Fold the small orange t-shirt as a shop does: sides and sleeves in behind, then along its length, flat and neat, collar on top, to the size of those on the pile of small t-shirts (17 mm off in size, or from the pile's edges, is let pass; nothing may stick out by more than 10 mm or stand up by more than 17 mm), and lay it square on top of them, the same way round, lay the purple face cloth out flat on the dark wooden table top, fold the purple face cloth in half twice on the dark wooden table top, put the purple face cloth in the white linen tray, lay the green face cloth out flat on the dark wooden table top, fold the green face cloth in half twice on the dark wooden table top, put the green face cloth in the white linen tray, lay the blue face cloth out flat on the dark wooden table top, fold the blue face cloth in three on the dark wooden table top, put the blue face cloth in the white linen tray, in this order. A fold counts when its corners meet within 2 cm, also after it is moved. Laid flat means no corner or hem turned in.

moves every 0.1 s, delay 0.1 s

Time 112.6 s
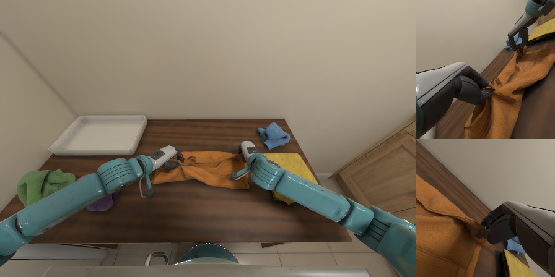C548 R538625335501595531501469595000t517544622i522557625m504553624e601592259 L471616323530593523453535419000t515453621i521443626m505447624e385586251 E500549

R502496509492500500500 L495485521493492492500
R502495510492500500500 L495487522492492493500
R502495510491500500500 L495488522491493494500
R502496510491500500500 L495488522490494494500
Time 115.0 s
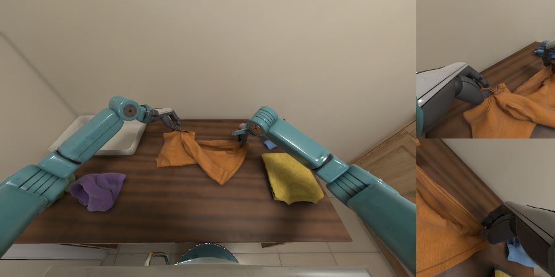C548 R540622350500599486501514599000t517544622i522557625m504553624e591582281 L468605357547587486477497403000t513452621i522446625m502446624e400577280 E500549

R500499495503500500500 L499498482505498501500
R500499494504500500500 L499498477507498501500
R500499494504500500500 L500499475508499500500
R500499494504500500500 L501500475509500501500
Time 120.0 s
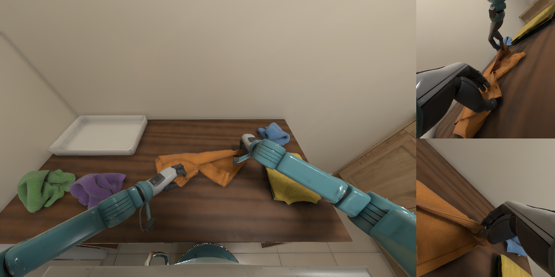C548 R540623340500599517501483599000t517544622i522557625m504553624e600589266 L472628310529589536445546431032t515477624i521430625m504430625e384589235 E500549

R500498506494500500500 L494490495
R500497510490500500500 L492484493
R501497512487500500500 L494480492
R502496515486500500500 L499477494496500502500
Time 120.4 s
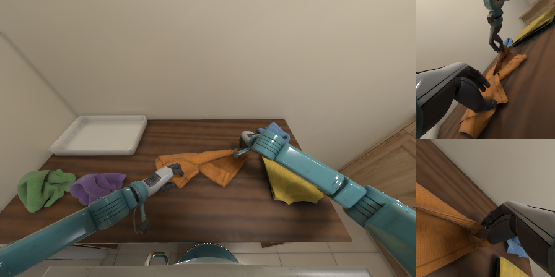C548 R540623342500600506501494600000t517544622i522557625m504553624e598587270 L470623308529588537445547431032t515477624i521430625m504430625e382586235 E500549

R502496516486500500500 L505476497492500506500
R503497517486500500500 L511477499489500508500e505499538
R503497516487500500500e487486522 L516480499488500509500e515506542
R503498515489500500500 L518487500489501509500
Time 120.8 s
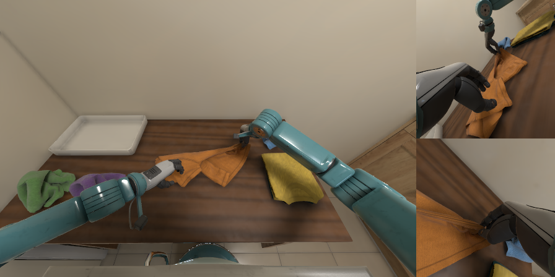C548 R541621349500599484501516599000t517544622i522557625m504553624e592581281 L473612306519595524441531425032t515477624i521430625m504430625e382584247 E500549

R503499513492500500500 L519494502489503509500t500498500i500503500m500503500
R503500511493500500500 L521499504489504510500t500496500i500504500m500504500
R503500511494500500500 L523500507489504510500i500504500
R503500511495500500500 L525500509489504509500t500497500
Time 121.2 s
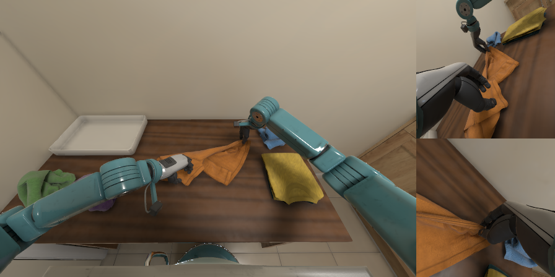C548 R542621353500596473501527596000t517544622i522557625m504553624e587578286 L481611307506599508435510425025t516474624i521433625m504433625e396588264 E500549

R503500510495500500500 L526500510490504509500t501487497i500509497m500505498
R503500508495500500500 L528500512490503509500t500499500i500502500m500501500
R503500507495500500500 L529500513490503509500i500498501
R502501505496500500500 L526499512492503507500m500498501
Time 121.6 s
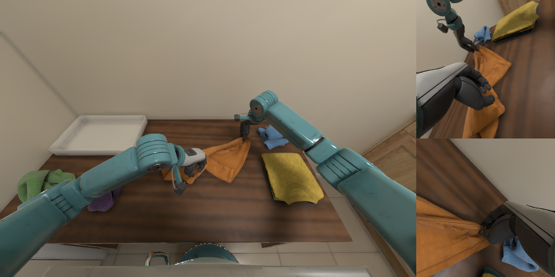C548 R544621357500594465501535594000t517544622i522557625m504553624e583575290 L492611311493600493431490428019t516470624i521437625m504435625e413588279 E500549

R502500504497500500500 L519499509494503505500
L510500505497501503500i500499500
L503500502499500501500
L501500500
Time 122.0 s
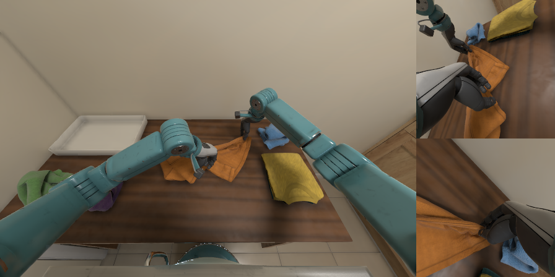C548 R544621358499593463501537593000t517544622i522557625m504553624e582574291 L497611313487598488430482431023t515472624i521434626m504435625e421586284 E500549

hold
hold
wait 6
L502500500500503500500i500501500
L505500500500507499500t500496499i500504499m500502499
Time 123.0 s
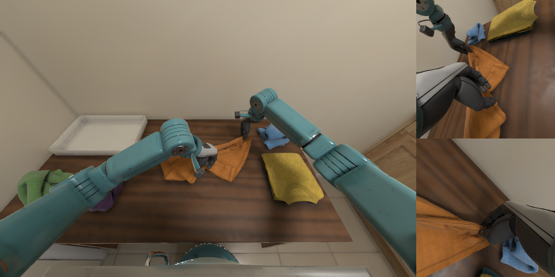C548 R544621357500593463501537593000t517544622i522557625m504553624e582574291 L498611313488599488429483432023t515472624i521434626m504435625e421586284 E500549

L509501500501511498500t500499500i500501500m500501500
L512502500501514497500
L513502500501516497500
L512502500501516497500
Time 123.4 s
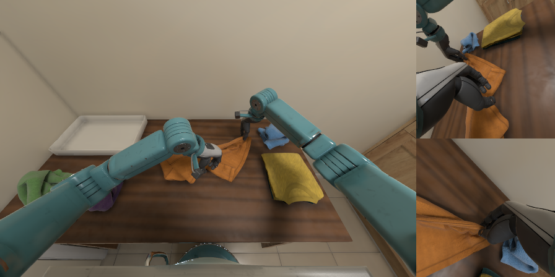C548 R544621357500593463501537593000t517544622i522557625m504553624e582574291 L502612313489599491417486446020t515471624i521436626m504435625e422586285 E500549

L512503500501516497500
L512504500501516497500
L512504501501516497500
L511505501501515497500
